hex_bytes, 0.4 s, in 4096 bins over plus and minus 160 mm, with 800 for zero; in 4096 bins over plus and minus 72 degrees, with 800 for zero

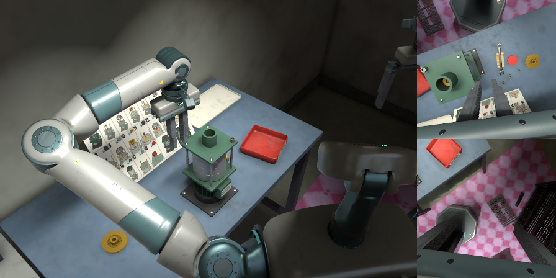R 547 669 854, 0 100 1, 99 0 14, 128. L -87 773 801, 0 100 1, -79 0 -62, 24. Base. Camera 1088, 0 69 72, 100 0 0

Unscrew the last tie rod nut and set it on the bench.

8018058028008008000008E33078277F8801A93CFD800800800
